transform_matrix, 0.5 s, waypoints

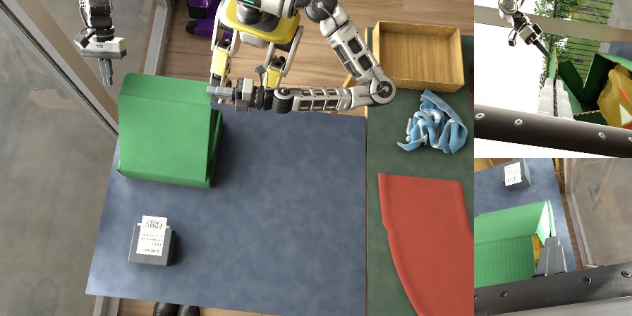R 481 -264 272, 63 20 -75, 30 -95 -1, 0. L 388 18 252, 25 -97 0, 9 2 -100, 2. Base. Camera 819 286 1220, -27 -12 -96, -39 92 0
right matrix: 0.719 0.298 0.628 0.481 0.220 -0.955 0.200 -0.264 0.659 -0.006 -0.752 0.272; gripper: 0.000
left matrix: -0.963 0.088 0.254 0.388 -0.253 0.025 -0.967 0.018 -0.092 -0.996 -0.001 0.252; gripper: 0.002
base: 0.000 0.000 0.000

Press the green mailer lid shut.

right matrix: 0.731 0.297 0.614 0.482 0.226 -0.955 0.192 -0.262 0.644 -0.002 -0.765 0.277
left matrix: -0.883 0.394 0.254 0.383 -0.233 0.101 -0.967 0.016 -0.406 -0.914 0.002 0.225; gripper: 0.000
